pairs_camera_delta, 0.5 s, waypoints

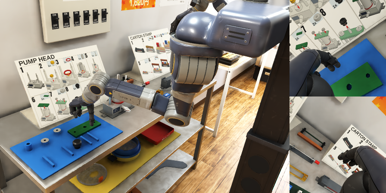R 183 -308 1254, -7 89 46, -78 -34 53, 96, tips 15 -12 123, 21 106 124, 4 106 125, -13 107 122, -28 104 102. L -256 94 1063, -7 88 46, 77 34 -53, 75, tips 15 -2 125, 23 -92 126, 6 -92 126, -10 -40 66, -21 -39 60. Base. Camera 643, 7 -88 -46

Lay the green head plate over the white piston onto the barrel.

R: position x=+0 y=+0 z=+0 | L: position x=-2 y=+33 z=+18 rotation rx=-0.1 ry=+0.2 rz=+0.5 grip=-11 thumb thumb_x=+0 thumb_y=-6 thumb_z=+0 index index_x=+0 index_y=+6 index_z=+0 middle middle_x=+0 middle_y=+9 middle_z=+0 ring ring_x=+0 ring_y=+0 ring_z=+0 little little_x=+0 little_y=+0 little_z=+0 | base forward=+0 left=+0 turn_left=+0.0
